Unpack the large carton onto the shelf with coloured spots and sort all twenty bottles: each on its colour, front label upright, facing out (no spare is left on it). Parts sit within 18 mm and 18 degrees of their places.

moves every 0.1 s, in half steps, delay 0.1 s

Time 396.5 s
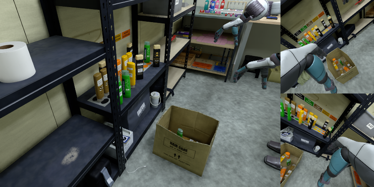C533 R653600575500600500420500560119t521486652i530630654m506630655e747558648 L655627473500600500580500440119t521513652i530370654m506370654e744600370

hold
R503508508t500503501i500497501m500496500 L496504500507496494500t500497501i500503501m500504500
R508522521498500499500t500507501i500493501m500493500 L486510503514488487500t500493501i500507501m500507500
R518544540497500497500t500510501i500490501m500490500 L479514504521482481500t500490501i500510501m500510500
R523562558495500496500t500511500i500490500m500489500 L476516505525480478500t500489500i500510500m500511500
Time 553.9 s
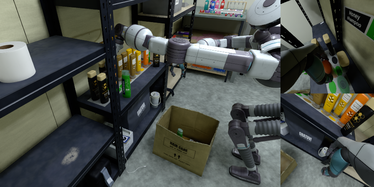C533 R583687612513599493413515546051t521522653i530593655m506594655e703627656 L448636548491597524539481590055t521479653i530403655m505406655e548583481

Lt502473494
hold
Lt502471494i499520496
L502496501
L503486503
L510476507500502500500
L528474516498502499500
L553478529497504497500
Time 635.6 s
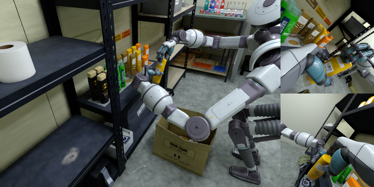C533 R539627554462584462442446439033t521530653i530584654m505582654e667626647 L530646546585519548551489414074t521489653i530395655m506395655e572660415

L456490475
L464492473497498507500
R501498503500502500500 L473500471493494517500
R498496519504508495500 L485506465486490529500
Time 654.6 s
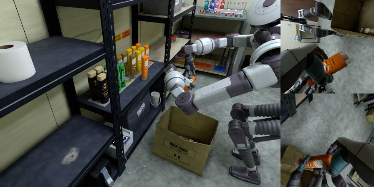C533 R613692607503563423556563554032t522533652i529586654m506586654e707624657 L604707595541569560423490564057t522480653i530404654m507403654e571663473

L500500500t501482497i499512498m500507499
Lt500499500i500501500m500501500
Lt500501500i500499500m500499500
hold
Lt500499500i500499500m500499500
Lt500500499i500499500m500499500
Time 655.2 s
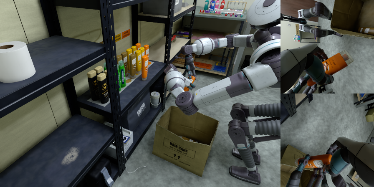C533 R613693607503563423556563554032t522533652i529586654m506585654e707625657 L604707595541569560424490564061t522483653i530402654m507401655e571663473

Lt500504500i500496500m500495500
Lt500509500i500491500m500491500
Lt500507500m499493500
Lt500503500i500497500m499498500
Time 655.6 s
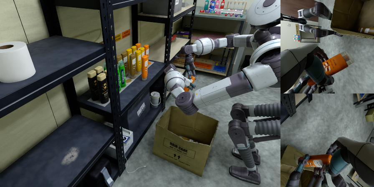C533 R613693607503564423557563554032t523533652i529586654m506585654e707625657 L604707595541569560423490564073t522489653i530395655m506395655e571663473

Lt500499500i499502500
Rt500530490 Lm500502500
L496492494
L488480482
L481468472
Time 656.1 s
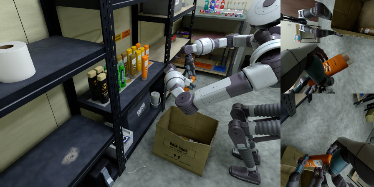C533 R613693607503564423557563554032t523533652i529586654m506585654e706625657 L603706594541569560423490564074t522489653i529395655m506395655e571663472

L477462466
R489496504501496503500 L471458461496494500500e478480460
R472494510504492506500 L455458452491480501500e474478439
R447488517510484513500t499530490 L441454440487464501500e473476416
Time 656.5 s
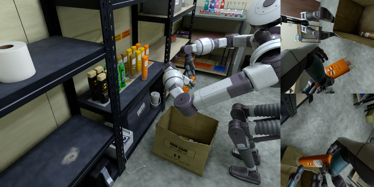C533 R612692607504564423555563555032t523533652i529586654m506585654e706625657 L598698587539570560421491561074t522489653i529395655m506395655e568660466

R423484523514476517500 L429452428482452501500e474476398
R403474533520464519500 L424448424478446499500e477470392
R394466539522454520500 L423452426477444497500e481468396
R396458540523446518500 L424452428480444496500e487466403
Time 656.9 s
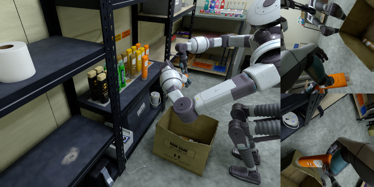C533 R596689613511573432535561571032t523533652i529586654m506585654e694625655 L582689572517579560405497531074t522489653i529395655m506395655e562655446

R404454537522444516500 L426452429481444494500e490464407
R415450535520444513500 L424452428482444492500e493460410
R421444536519442512500 L422452428481446489500
R430438535518442510500 L420448427482446490500
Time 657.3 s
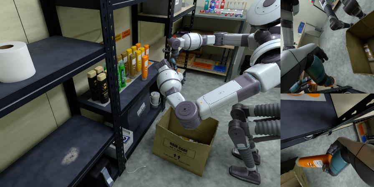C533 R577680622527583451498551586032t522533652i529586654m506585654e677620653 L565679557497586551401503490074t522489653i529395655m506395655e560647426

R437436534517446507500 L421446425483444488500
R441428536516446503500e455450494 L421446425484444487500e502450420
R441418540516444498500t499530490i501479495e451438492 L419446424485444485500
R442404545517446492500 L419446424485446485500
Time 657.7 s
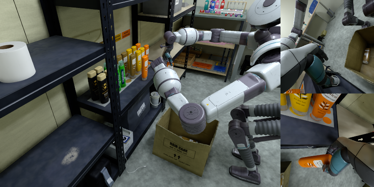C533 R565667630540588475462541583032t522533652i529586654m506585654e666611651 L548668541488592536413508452074t522489653i529395655m506395655e560638409

R445398546516450487500 L419446424486446483500
R445396548518454484500 L419446424486446481500
R440400553520458483500t500530491i499482495e439430470 L418446423490444478500e511452444
R436410553522464485500t500529491m500490497e440434468 L416444423492444479500e515452445
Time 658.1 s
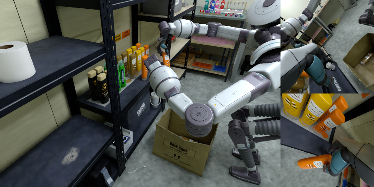C533 R554646642553584502439537570032t521532652i531585654m506585654e654598647 L532657525489597522440511421074t522489653i529395655m506395655e562628396

R434424552524470491500e445444466 L416446423492446477500e515456450
R428442552523474497500t501527491i499483495m500491497e451460466 L426452429496450479500
R418458554524476504500e453470467 L436458440499458482500
R411472555523478512500t501526492i500484495e459482469 L452470454498468488500
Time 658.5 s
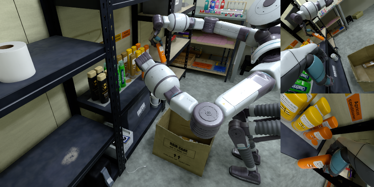C533 R539632654556579527427530561032t520532653i530585654m506585654e642586640 L516647509499599515475514404074t522489653i529395655m506395655e565619386

R407484556523480518500t501527492e464494472 L470480470499480493500
R405498553520482524500e467506475 L485488485499490497500
R410512548517484527500t502528491i499483495m501490497e474516480 L493496495500496500500
R415518542514486528500e481520483
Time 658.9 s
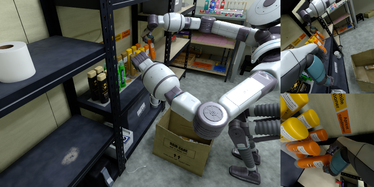C533 R520629666541579545417512555033t520532653i531585654m506585654e634584633 L510643503502599515489515402074t522489653i529395655m506395655e566616382

R423520537511488526500t502529491i499482495e483522484
R441516527508490523500t502530490e485520489
R462514518506492518500e494516498
R478508510503496512500
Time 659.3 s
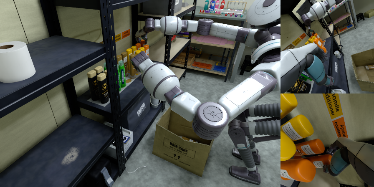C533 R505632673525581553413496549032t520532653i530585654m506586654e629588629 L510643503501599515489515402074t522489653i529395655m506395655e567616382

hold
hold
R501500498499498502500
hold
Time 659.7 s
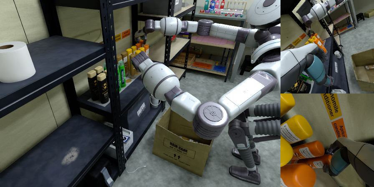C533 R503633674521582554412492548032t520532653i530585654m506586654e629589629 L510643504501599515489515402074t522489653i529395655m506395655e567616382

hold
R498506499502502501500t503530490
R499514497502504501500
R499518497
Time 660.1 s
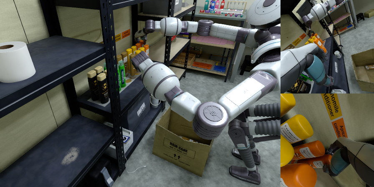C533 R502634674521582554413491548032t520532653i530585654m506586654e629590629 L510643504501599515489515402074t522489653i529395655m506395655e567616382

R500512500501502498500t503523493i500486496m500492497
R500506500t501508498i500495499m500497499
Rt500499500i500501500m500501500
hold
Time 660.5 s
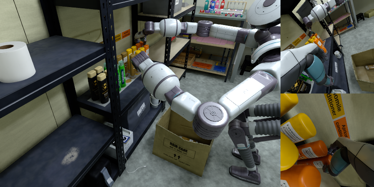C533 R502636674522581554413491549034t521531653i530586654m506586654e628591628 L510643503501599515489515402074t522489653i529395655m506395655e567616382

Ri500501500m500501500
Rt500500499i500501500m500501500
Rt500498500i500503500m500503500
Rt500497500i500504500m500504500
R500498500t500497500i500503500m500503500 L502502501498498499500
R500480500t501493500i500504500m500504500 L507514503494492499500
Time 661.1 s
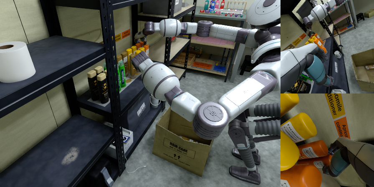C533 R502637674522581554413492549041t520528652i530590654m506590654e628591628 L510643503501599515489515402074t522489653i529395655m506395655e567616382

R500460500t501495500 L517532507489482500500t500502500i500498500m500498500
R503450499 L529554513483470499500i500497500
R509450495 L539570517478460499500i500498500
R528458486499504502500e521474522 L544584519474454500500t500504500i500496500m500496500
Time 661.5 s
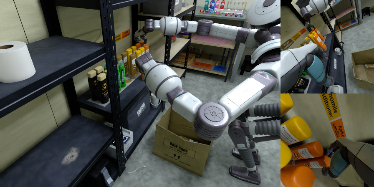C533 R503630674522581554413492549050t521523652i530593654m506593654e628589628 L513649504501600507501507400076t521490653i529394655m506394655e567616380

R550468474497508501500i499500500e543476536 L549592519474450500500t500502500i500499500m500498500
R573482462496510500500t500500501e562486548 L553598518475448498500t500505500i500496500m500496500
R588498453491508501500e572498555 L556602517476444496500t500505500i500495500m500496500
R598526449487506501500e581514559 L558610516476442496500m500496500
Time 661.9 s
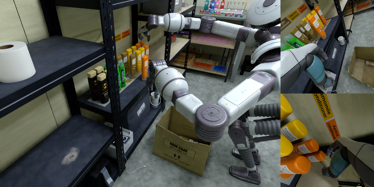C533 R512623668523582552415491552051t521522653i530594654m506594654e636584635 L523668507503599489535489407082t521493653i529391655m506391655e567619382

R600548449482504501500e587526557 L560612517477440497500
R595568451478500501500e585536551 L563616516478440495500
R588578453475498502500e585540545 L564616514478440495500
R582586455475496502500e581544539 L564620512478440495500
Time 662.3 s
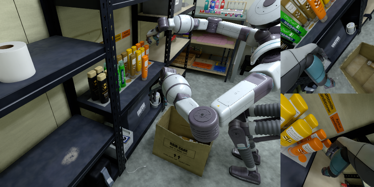C533 R532632658522588543416495554050t521523653i529594654m506594654e654589647 L536690510514596478569474433090t521497653i530387655m506387655e565629391

R579588453475496502500e579542534 L566620513481440494500
R578590451475496502500e577544529 L567620511483442495500
R577590446475496502500e575542523 L568618509483444495500
R575588441475496502500e575542519 L568618509483444493500
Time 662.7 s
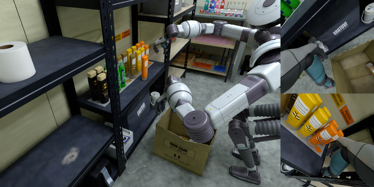C533 R548650647518594529414501552050t521523653i529594654m506594654e670598654 L550714513529592475589464471090t521497653i530387655m506387655e566645403

R574586434475498502500e565536515 L568620509483444493500
R573582427475498502500 L568620509485444494500
R573576420475500502500 L570620508485444494500
R573572420477500503500 L570616508487446494500e551576548
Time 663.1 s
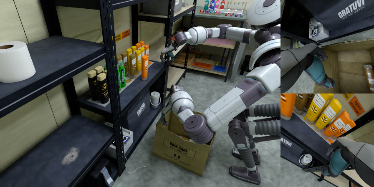C533 R563667633515598514413507549050t521523653i529594654m506594654e685605658 L564739515543588480590458513090t521497653i530387655m506387655e573662415

R571570421478500501500 L572614509487446494500e555572545
R563564434480500500500 L572612509487446494500e561570546
R553554449482500501500 L574614510485446494500e565570547
R536538467487500501500 L576612511483446493500e568566549
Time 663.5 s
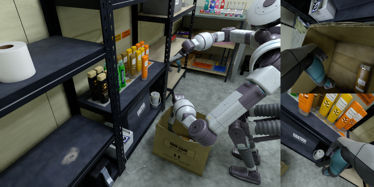C533 R577681617514599500413512547050t521523653i529594654m506594654e695612659 L579762517554584491575457550090t521497653i530387655m506387655e584677424

R523526482 L580610511483446495500e571564552
R508512491496500500500 L582606511479444493500e574558556
L584604512478444491500e576554561
L584598512475444487500e575548565
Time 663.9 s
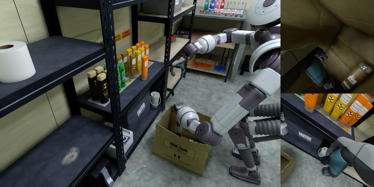C533 R583687612513599494413515547050t521523653i529594654m506594654e700614659 L596785520559580503546462580090t521497653i530387655m506387655e599691435

L584592512475446487500e571542568
L574574510475452487500e558530562
L560556508480462487500
L539536506487474490500
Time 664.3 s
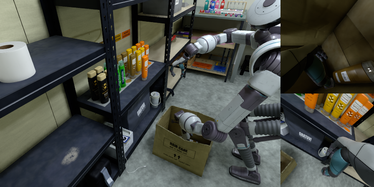C533 R583687612513599493413515546050t521523653i529594654m506594654e700614659 L613804523564575513508476597090t521497653i530387655m506387655e613699449

L522520505493484495500
L508508501496494498500
hold
hold
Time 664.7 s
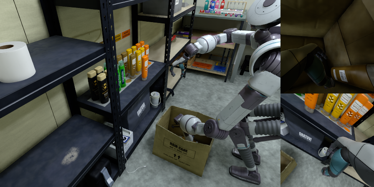C533 R583687612513599493413515546050t521523653i529594654m506594654e700614659 L619809524566573517494483598090t521497653i530387655m506387655e617701455

hold
L504506502498494499500
L508514501495490496500
L510526507
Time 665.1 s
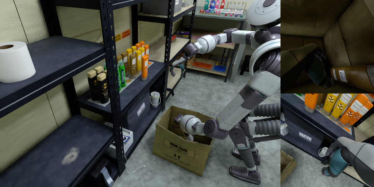C533 R583687612513599493413515546050t521523653i529594654m506594654e700614659 L619810524566573518491484598090t521497653i530387655m506387655e618701455

L509536510
L507540514
L506536511
L504526511
